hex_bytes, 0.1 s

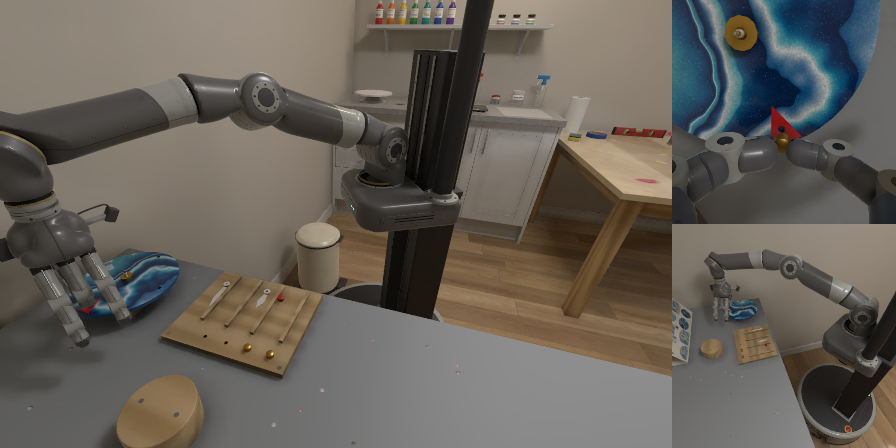R -461 412 427, 0 100 0, 76 0 -65, 5, tips 0 -17 158, 30 111 168, 0 12 160, -30 111 167. Base. Camera 486, 1 50 86, 100 -1 0

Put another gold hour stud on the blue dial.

80A7FB80E7F37E7800FFF800800800800800800800800800800800800800800800
